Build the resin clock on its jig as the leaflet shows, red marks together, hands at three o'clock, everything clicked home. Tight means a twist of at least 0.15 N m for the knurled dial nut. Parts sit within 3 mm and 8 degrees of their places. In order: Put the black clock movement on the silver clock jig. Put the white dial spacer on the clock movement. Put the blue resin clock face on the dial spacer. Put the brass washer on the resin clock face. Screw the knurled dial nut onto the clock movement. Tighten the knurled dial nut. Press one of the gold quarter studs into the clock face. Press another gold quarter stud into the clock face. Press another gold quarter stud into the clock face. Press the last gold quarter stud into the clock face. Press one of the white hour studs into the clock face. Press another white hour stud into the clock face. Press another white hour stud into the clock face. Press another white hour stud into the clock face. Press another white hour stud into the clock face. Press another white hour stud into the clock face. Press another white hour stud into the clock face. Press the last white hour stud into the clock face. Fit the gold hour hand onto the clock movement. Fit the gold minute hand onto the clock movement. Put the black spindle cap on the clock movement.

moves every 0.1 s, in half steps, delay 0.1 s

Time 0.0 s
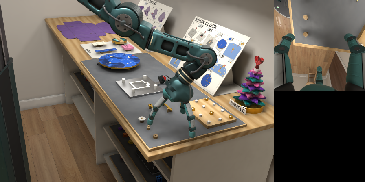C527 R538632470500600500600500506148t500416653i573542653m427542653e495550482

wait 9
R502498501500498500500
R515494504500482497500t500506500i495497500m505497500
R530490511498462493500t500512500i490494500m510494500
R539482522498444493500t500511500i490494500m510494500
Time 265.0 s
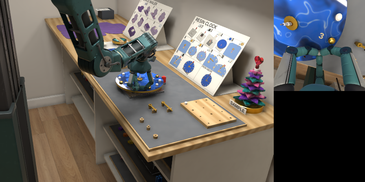C527 R508641545500600501533501406007t500488635i510506635m490506635e472583478

R501510506
R500500503
R500494500
R500490497
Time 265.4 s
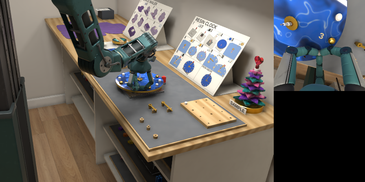C527 R508641545500600500533500406007t500488636i510506636m490506636e472583478

R500488497
hold
hold
hold
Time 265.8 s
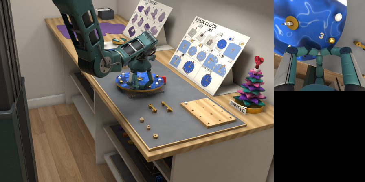C527 R508640545500600500533500406007t500488636i510506636m490506636e472583478

R501502498t500508494i489493491m512493491
R501504498t500503498i496498497m504498497
R501504498t500499500i501500500m499500500
R501498498t500498500i501501500
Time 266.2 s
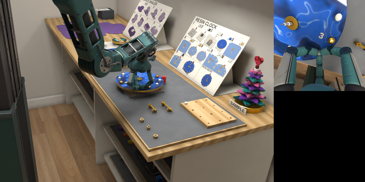C527 R508640545500600500533500406007t500488636i510506636m490506636e472583478

R507480498500502500500t500498500i502501500m498501500
R518464497500506500500t500498500i502501500m498501500
R550466492500514500500t500494500i506504500m494504500
R582480484500522500500t500492500i508505500m492505500
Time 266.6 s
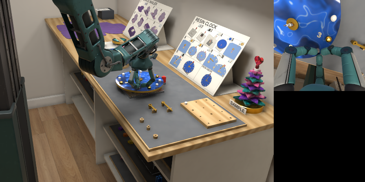C527 R510636544500600500531500405011t500485636i511507636m489507636e472583478

R603492475500524500500
R605498469500524500500
R603500465500526500500
R601500458500526500500
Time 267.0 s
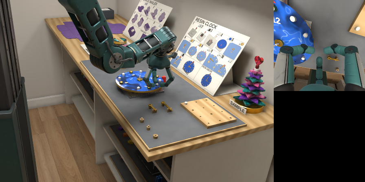C527 R532634539500600500512500401028t500478636i519511636m481511636e485579480

R597500450498524499500
R592504451500522497500
R570518459500518497500
R547528471500514500500
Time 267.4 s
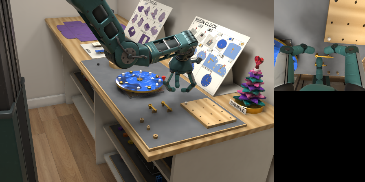C527 R550634530500600500497500400029t500477636i520511636m481511636e493575479

R523530485
R507522495
R498514499
hold
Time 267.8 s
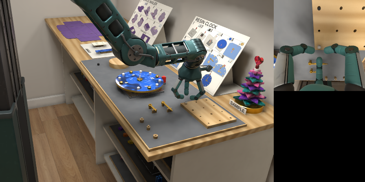C527 R557640526499600500491500400029t500477636i520511636m481511636e497573479

hold
hold
hold
R502514501t500501500
R502526501t500504499i496497498m504497498
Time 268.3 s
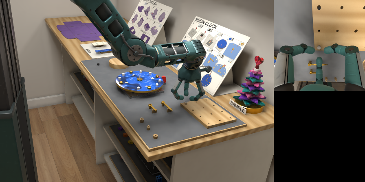C527 R557640526500600500491500400029t500477636i520511636m481511636e497573479

R502530501t500503500i498499500m502499500
R502528501t500502499i497498498m503498498
R502518501t500506497i492496495m508496495
R500506500t500499500i499500500m501500500
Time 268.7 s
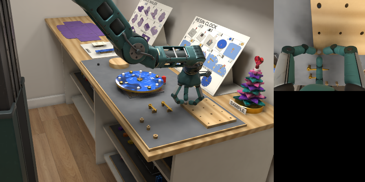C527 R557646526500600500491500400023t500480636i517510636m483510636e499571480

Rt500503499i495497498m505497498
Rt500497502i503502503m497502503
Rt500501502i500500503m500500503
R500500500500502500500t500503502i499499503m501499503
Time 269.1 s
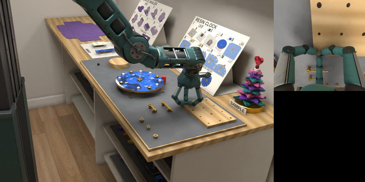C527 R557647527500600500491500400016t500482635i514508634m486508634e499571480

Rt500505501
Rt500505500i496498500m504498500
Rt500505500i495497500m505497500
Rt500505500
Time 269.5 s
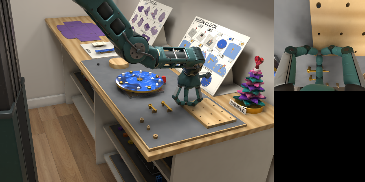C527 R557647527500600500490500401010t500487637i512507637m488507637e499571480

Rt500501499i497498498m503498498
Rt500505495i492495492m508495492
Rt500509491i486492487m514492487
Rt500511491i486492487m514492487
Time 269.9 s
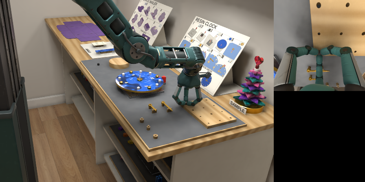C527 R557647527500600500490500400007t500488637i510506637m490506637e499571480

R500496500t500510493i486492488m514492488
R500478500500496500500
R495460503500488500500
R477444515500474500500
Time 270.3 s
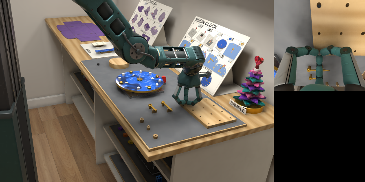C527 R557644527500600500492500400007t500488636i510506636m490506636e498572479

R458438530500462500500
R437448542498456499500
R422464548500454500500
R414478549500452500500
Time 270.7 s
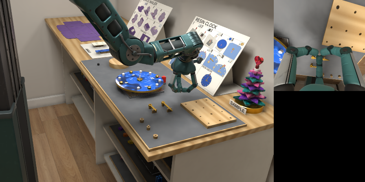C527 R549634532501600500516500401007t500488636i510506636m490506636e495574481

R411486546499452502500
R407492541499452502500
R406494537502450501500
R402498531502450501500
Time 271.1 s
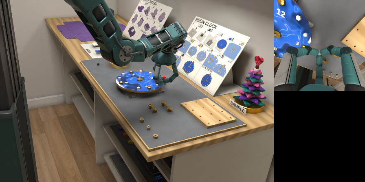C527 R530630542501600500549499413007t500488636i510506636m490506636e487576484

R403500527499450502500
R401502520499450502500
R405506515500450503500
R426516509500458503500
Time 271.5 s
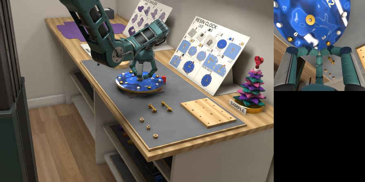C527 R509630548501600500578499437007t500488636i510506636m490506636e480578486

R451524506500470500500
R476526501500486500500
R493522499
R500512500
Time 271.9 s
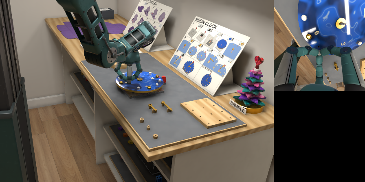C527 R497635549501600500590499457007t500488636i510506636m490506636e475579487

hold
hold
hold
hold
R500508500
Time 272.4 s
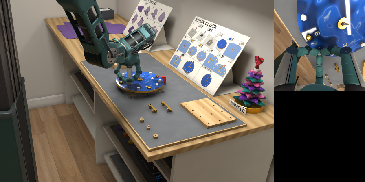C527 R497636549500600500590500456007t500488636i510506636m490506636e475579487

R502518501
R502520501
R502518501500498500500
hold
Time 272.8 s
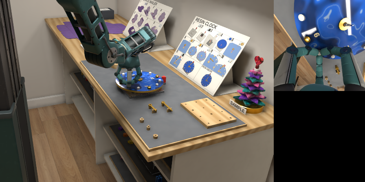C527 R497639549500600500590500456007t500488636i510506636m490506636e475579487

R501506498500500500500
hold
hold
R501504498
R503502500
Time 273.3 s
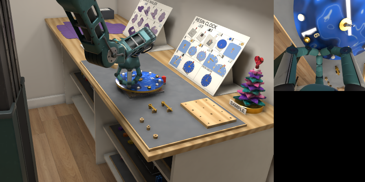C527 R497639549500600500590500457007t500488636i510506636m490506636e476579487

R502502501
hold
R499502502
R497502500
hold
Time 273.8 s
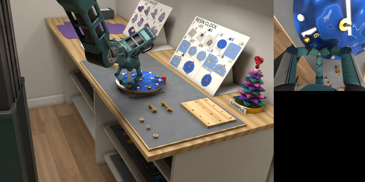C527 R497639549500600500590500457007t500488636i510506636m490506636e476579488

R497502497
hold
R500502497
hold
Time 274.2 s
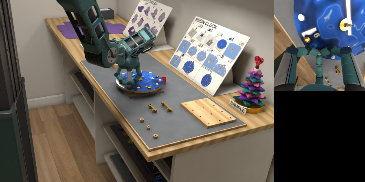C527 R497639549500600500590500457007t500488636i510506636m490506636e475579487

R503502497
R503502500
hold
hold
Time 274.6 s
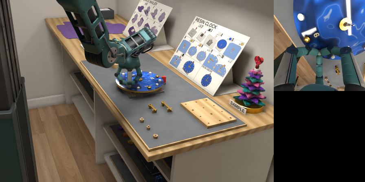C527 R497639549500600500590500457007t500488636i510506636m490506636e476579487

R500504500
hold
R500506500
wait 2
R502504501
hold
R502502501t500509494i486492487
R500502503
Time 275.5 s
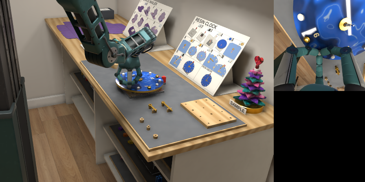C527 R497639549500600500590500457007t500488636i510506636m490506636e476579487

hold
R499502502
R497502500
R496502499
R497502497
